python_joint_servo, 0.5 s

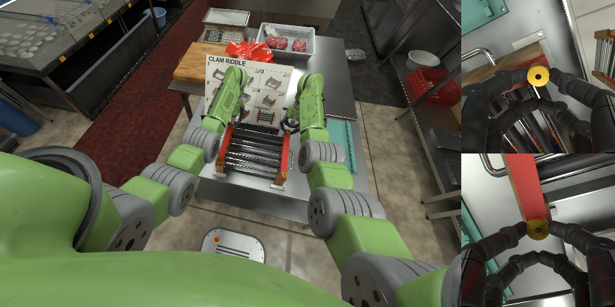R joints -4 49 9 38 140 119 68, 680 -151 123, 0 0 -100, 24 97 0, 18, tips 18 -17 147, 18 18 146, -18 6 142, -18 -6 142. L joints -7 39 22 39 137 123 -61, 657 125 123, 0 0 -100, 90 -43 0, 18, tips 19 17 146, 18 -18 146, -18 -5 142, -18 6 142. Torso joints 766. Base. Head 13 60. Camera 102 14 788, 48 11 -87, 23 -97 0
right.servo_j([-0.078, 0.860, 0.158, 0.672, 2.436, 2.079, 1.187])
right.gripper.move(0.018)
right.move_thumb(0.018, -0.017, 0.147)
right.move_index(0.018, 0.018, 0.146)
right.move_middle(-0.018, 0.006, 0.142)
right.move_ring(-0.018, -0.006, 0.142)
left.servo_j([-0.125, 0.672, 0.386, 0.682, 2.397, 2.150, -1.062])
left.gripper.move(0.018)
left.move_thumb(0.019, 0.017, 0.146)
left.move_index(0.018, -0.018, 0.146)
left.move_middle(-0.018, -0.005, 0.142)
left.move_ring(-0.018, 0.006, 0.142)
torso.move(0.766)
base.move(0.000, 0.000, 0.000)
head.move(0.228, 1.045)

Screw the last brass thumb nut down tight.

right.servo_j([-0.059, 0.784, 0.138, 0.841, 2.368, 2.192, 2.239])
right.gripper.move(0.003)
right.move_thumb(0.019, -0.006, 0.142)
right.move_index(0.017, 0.002, 0.140)
right.move_middle(-0.018, 0.002, 0.141)
right.move_ring(-0.018, -0.002, 0.141)
left.servo_j([-0.097, 0.580, 0.531, 0.623, 2.399, 2.149, -2.219])
left.gripper.move(0.003)
left.move_thumb(0.018, -0.001, 0.138)
left.move_index(0.019, 0.009, 0.134)
left.move_middle(-0.018, 0.008, 0.135)
left.move_ring(-0.018, -0.007, 0.135)
torso.move(0.768)
head.move(0.226, 1.042)
